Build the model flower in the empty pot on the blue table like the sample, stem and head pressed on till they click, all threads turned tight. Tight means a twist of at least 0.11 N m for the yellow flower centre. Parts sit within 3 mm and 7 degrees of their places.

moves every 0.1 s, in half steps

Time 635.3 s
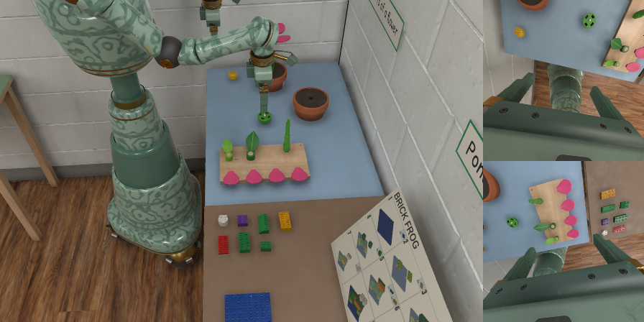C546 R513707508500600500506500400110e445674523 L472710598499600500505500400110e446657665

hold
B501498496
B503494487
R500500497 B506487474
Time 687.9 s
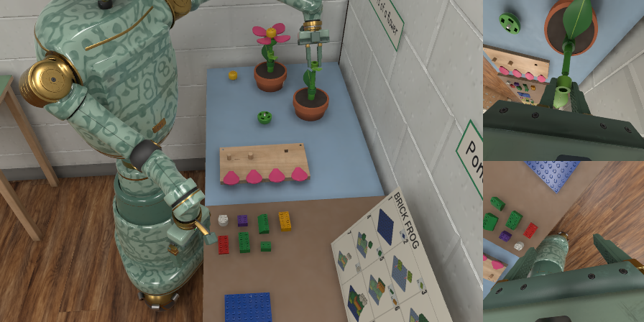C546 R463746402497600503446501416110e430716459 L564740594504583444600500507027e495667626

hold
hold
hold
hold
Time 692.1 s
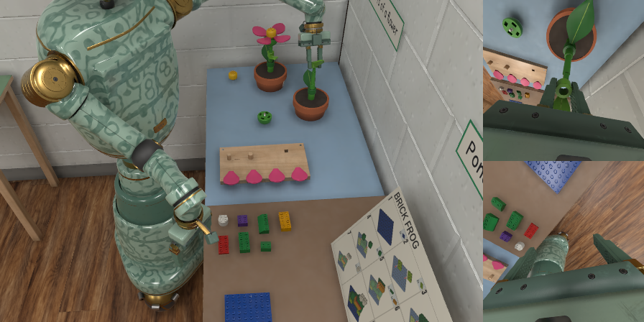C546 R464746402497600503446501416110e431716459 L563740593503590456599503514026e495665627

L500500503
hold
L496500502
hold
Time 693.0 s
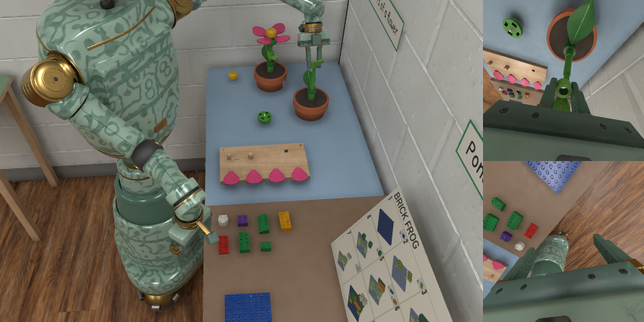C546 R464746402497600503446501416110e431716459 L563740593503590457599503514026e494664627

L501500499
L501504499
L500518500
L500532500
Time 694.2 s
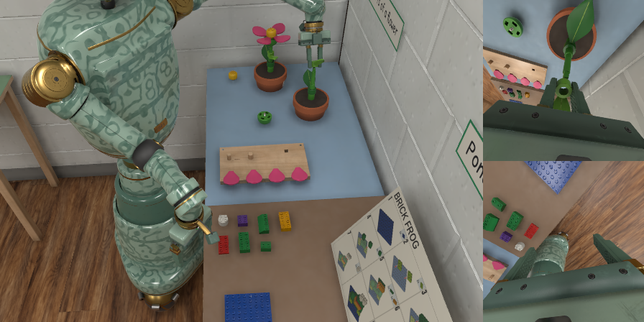C546 R464746402497600503446501416110e431716459 L564738593503590456599503514026e494664628

L499466501
L499482501
L499494501
hold
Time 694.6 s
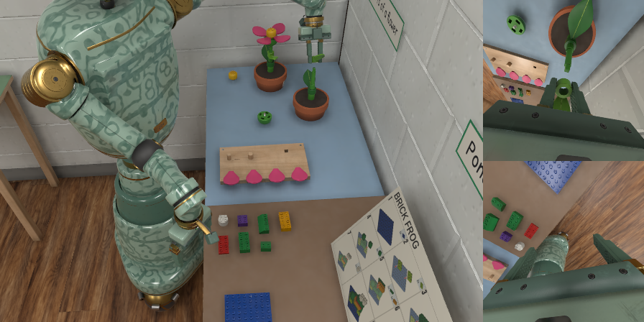C546 R464746402497600503446501416110e431716459 L563734593503590456599503514026e493662628

hold
L499502501514506500500
L499506501528510499500
L499508501535512501500
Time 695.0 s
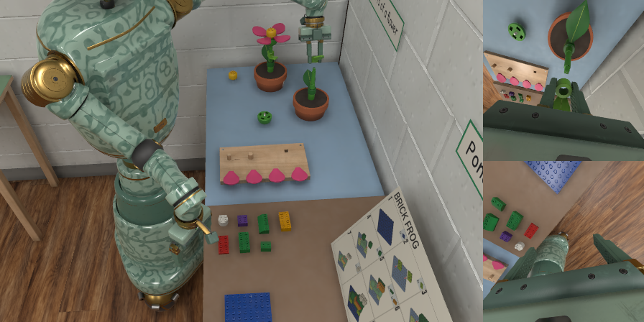C546 R464746402497600503446501416110e431716459 L563734593502593462599502511026e494662628

L499506504535512501500
L499506507535512501500
L499504504535512498500
L499504504535512498500
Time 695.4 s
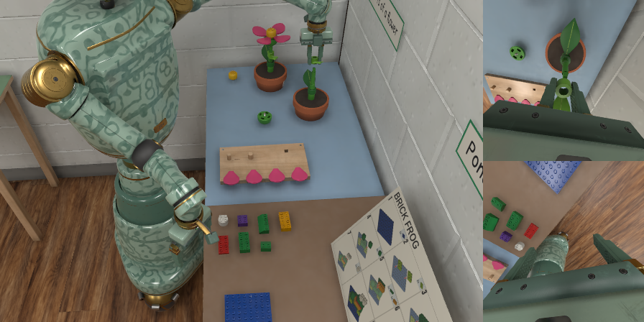C546 R464746402497600503446501416110e431716459 L563736594500599490600500501026e497665625

L499506504534510499500
L500518503521506501500
L500530500
L499538501
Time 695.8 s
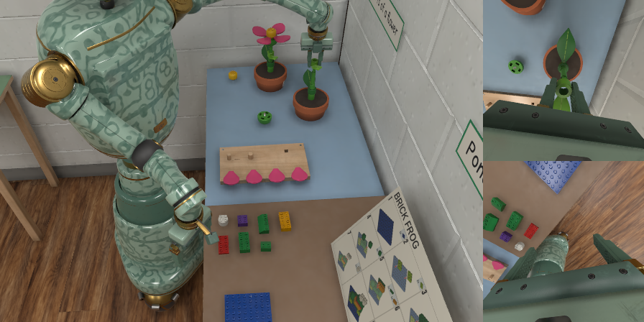C546 R464746402497600503446501416110e431716459 L563740595500600506600500496026e499669622

L499534501
L499526499
L499516499
L499510499
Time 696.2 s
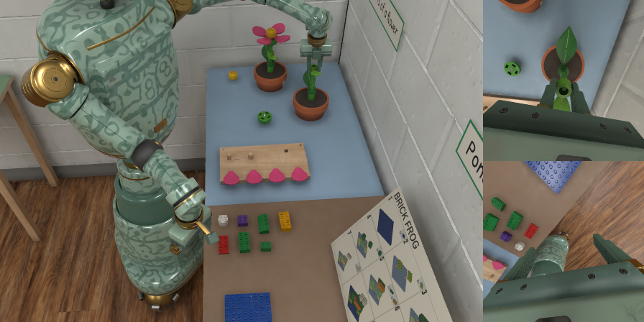C546 R464746402497600503446501416110e431716459 L563745595500600506600500496026e500671621

L499508499
hold
L497506500500500500500
hold
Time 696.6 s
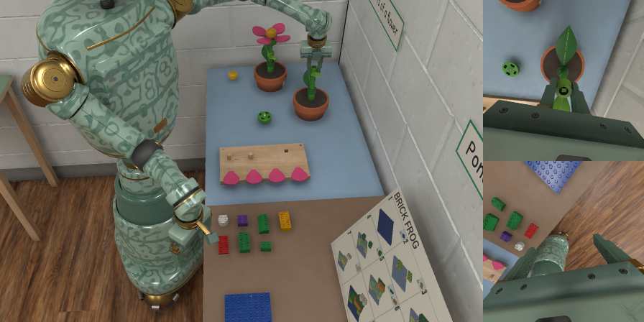C546 R464746402497600503446501416110e431716459 L563747595501600506600499496026e500672621

hold
L497520500
L499542499e507512490
L499554499
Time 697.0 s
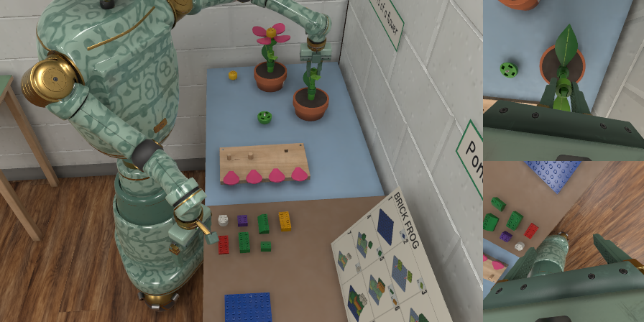C546 R464746402497600503446501416110e431716459 L563751595501600506600499496026e500673620

L497552497
L496538499
L499520499
L499508499
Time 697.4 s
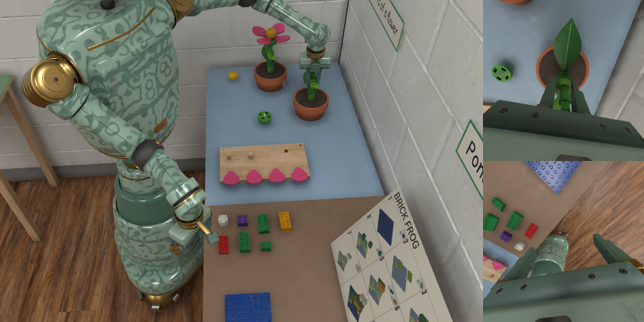C546 R464746402497600503446501416110e431716459 L563759595501600506600499496026e501676618

hold
hold
L496500499500500500524
hold
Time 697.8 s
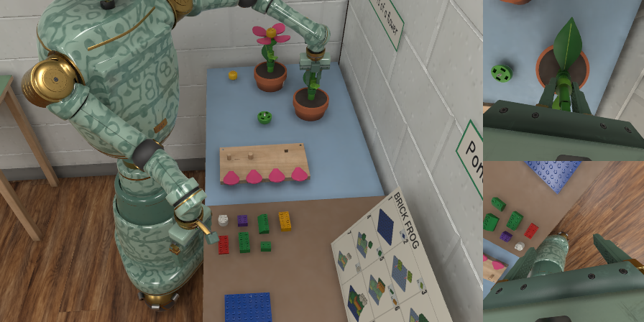C546 R464746402497600503446501416110e431716459 L563760595501600506600499496044e501676618

hold
hold
L501498501
hold
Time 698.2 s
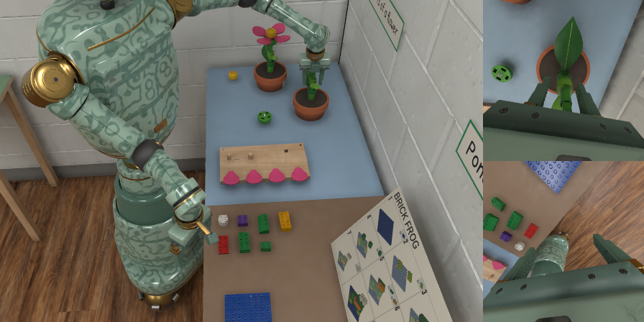C546 R464746402497600503446501416110e431716459 L563759595501600506600499496050e501676618

hold
hold
L499462499
L497424497
L497404494
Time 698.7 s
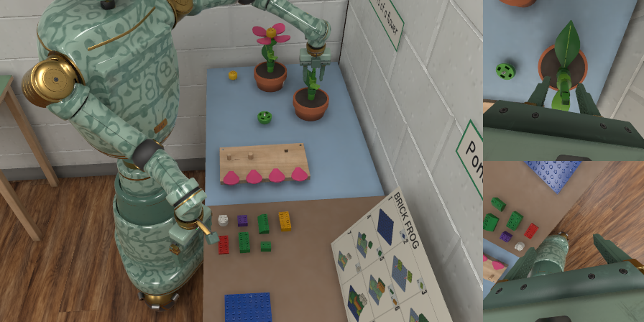C546 R464746402497600503446501416110e431716459 L563752595501600506600499496050e501673620

L494406494500502500503
L487422493499510501500
L472444492499522501512
L445482486499544501500
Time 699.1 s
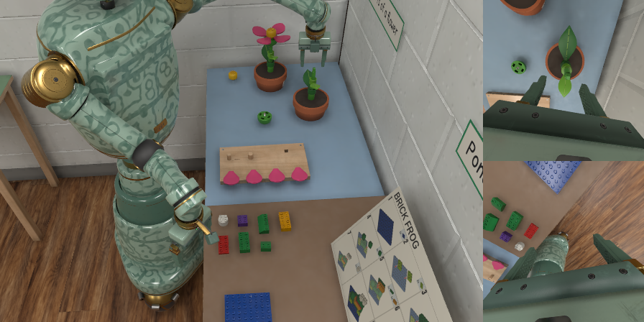C546 R464746402497600503446501416110e431716459 L560736593501600505599499489065e498666625

L420516479499562501510
L410548475497568503500
L413568475497566503509
L419580475497562503500
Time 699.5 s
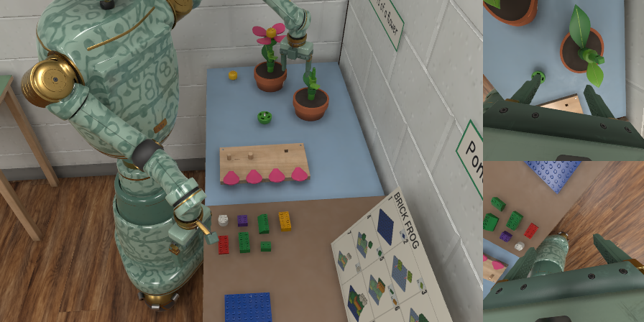C546 R464746402497600503446501416110e431716459 L543744588502600503584500446084e492660630

L423584479499558501500
L426586479500556503500
L429586479500554503500
L432590482500552503500
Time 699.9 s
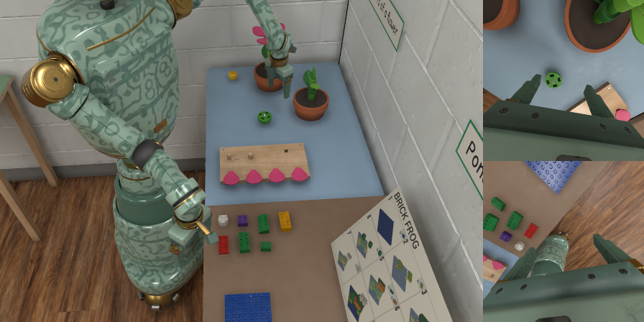C546 R464746402497600503446501416110e431716459 L528762584501600502555501416084e492663629

L437590484499548501500
L456578488499534501500
L474562492499520501500
L489534497
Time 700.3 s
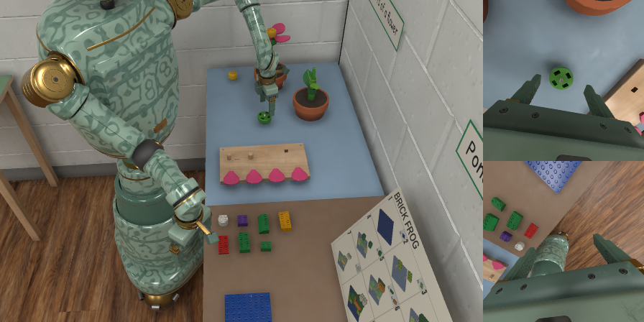C546 R464746402497600503446501416110e431716459 L518778581500600500531500405084e494673627

L497512500500502500500
hold
hold
L493520502
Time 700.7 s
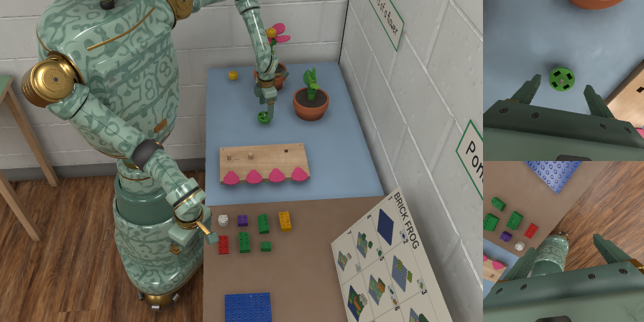C546 R464746402497600503446501416110e431716459 L517780581500600500530500405084e494674626

L490542502
L490556502
L496552502
L499538501
